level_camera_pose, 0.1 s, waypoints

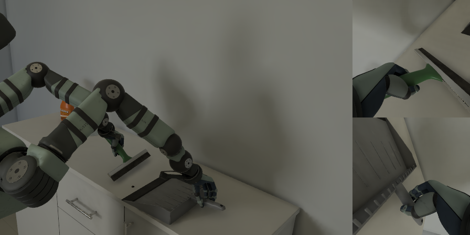R 130 666 1019, 23 95 -19, 60 1 80, 18, tips 13 23 105, 17 53 105, 3 53 106, -10 53 102. L -205 649 1314, 0 100 0, -43 0 -90, 2, tips 12 -31 103, 17 -46 104, 3 -45 104, -11 -48 101. Camera 712, 2 34 94, 100 -5 0
R532666505523595481560501580018t500500500i500500500m500500500r500500500 L449662578500600500457500410002t500500500i500500500m500500500r500500500

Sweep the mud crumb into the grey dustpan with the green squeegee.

R532666505523595481559501580002t501512497i501496499m500496498r499498500 L449663578500600500459500409000t501494498i500505498
